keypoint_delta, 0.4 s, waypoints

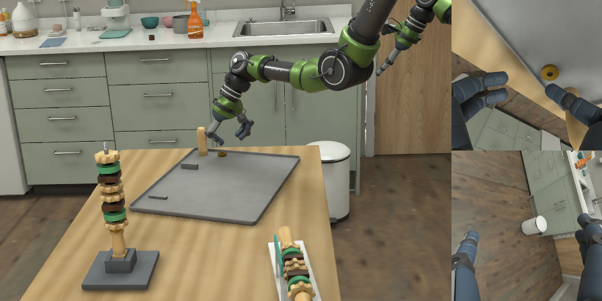R 458 434 1961, -45 54 71, 19 -72 67, 126, tips 0 -75 146, 12 74 147, -12 74 147. L -22 633 1758, 3 97 23, -89 13 -44, 44, tips 0 31 130, 12 -30 130, -12 -30 130. Base. Camera 675, -2 35 94, 100 6 0

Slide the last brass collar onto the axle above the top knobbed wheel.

R500500500t500500500i500500500m500500500 L500526501495501497503499501t500500500i500500500m500500500 B500500500
